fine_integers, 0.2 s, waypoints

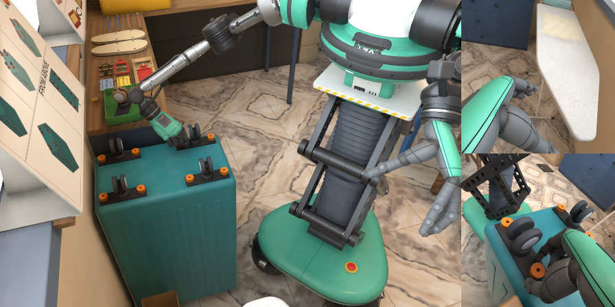R 284 -502 730, -27 0 -96, 3 100 -1, 20, tips 16 23 124, 15 72 125, 6 44 69, -10 41 62, -21 40 56. L 483 211 1109, 59 -40 -70, -36 -91 21, 96, tips 15 12 123, 21 -106 124, 4 -106 125, -13 -107 122, -28 -104 102. Base. Camera 944 231 1568, -58 -45 -68, -60 80 -2
28407,-50169,73037,-496,-28722,66,1962,1639,2346,12388,1535,7182,12536,629,4433,6868,-976,4075,6168,-2148,4002,5618,48337,21102,110927,25997,-3889,9899,9600,1509,1197,12310,2111,-10564,12424,396,-10617,12530,-1255,-10691,12154,-2812,-10439,10221,0,0,0

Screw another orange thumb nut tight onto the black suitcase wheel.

28588,-50245,73153,-565,-28743,108,1852,1550,2351,12391,1538,7046,12508,629,4410,7273,-984,4036,6395,-2082,3965,5767,48318,21106,110934,25997,-3889,9900,9600,1506,1195,12310,2112,-10562,12425,396,-10616,12531,-1257,-10692,12153,-2813,-10438,10222,-3,-13,-2
